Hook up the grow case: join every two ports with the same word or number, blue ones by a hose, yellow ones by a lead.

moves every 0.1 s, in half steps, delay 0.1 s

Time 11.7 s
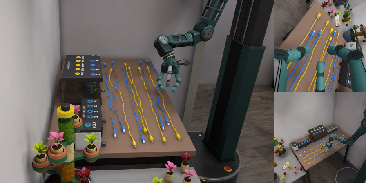C527 R552660571487558419410460486036t500470652i522513652m478512652e601609644

R500500502500500502500t500516493i476486488m524486488
Rt500503500i500500501m500500501
Rt500511497i491495495m510494495
Rt500496503i511507505m488507505 B503500501
Rt500496502 B511500504
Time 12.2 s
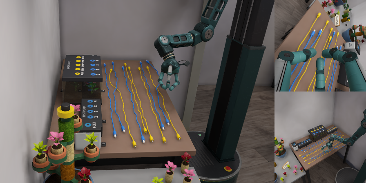C527 R552660572487558419410459485009t500483649i510506648m491505648e602609645

B523500508
Rm496502502 B535500512
B545501515
B553501518
B560501520
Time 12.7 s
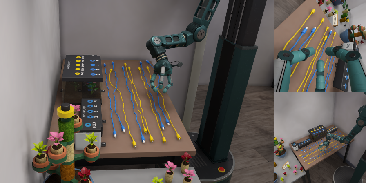C527 R541660563490558419411459482028t500478652i519511652m481511653e590609640

B565501521
R500500498 B568501523
B570501523
B569502523
B566502522
